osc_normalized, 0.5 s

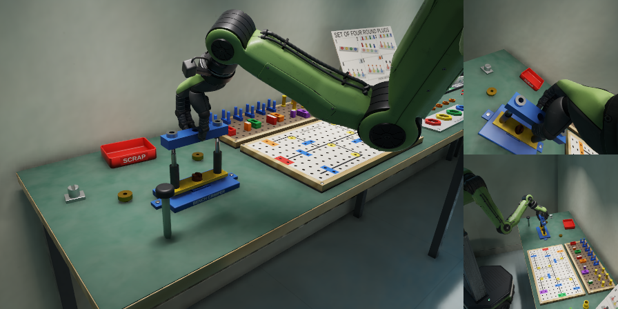R 492 -332 902, -3 -6 -100, 84 -55 1, 27, tips 15 25 124, 24 67 125, 6 67 125, -10 43 55. Base. Camera 208 303 1174, 28 -86 -42, -95 -32 2

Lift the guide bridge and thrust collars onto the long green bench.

[-0.063, 0.042, 0.140, -0.003, -0.001, -0.030, 0.74, 0.000, 0.000, 0.000, 0.000, 0.000, 0.000, 0.000, 0.000, 0.000, 0.000, 0.000, 0.000, 0.000, 0.000, 0.000]
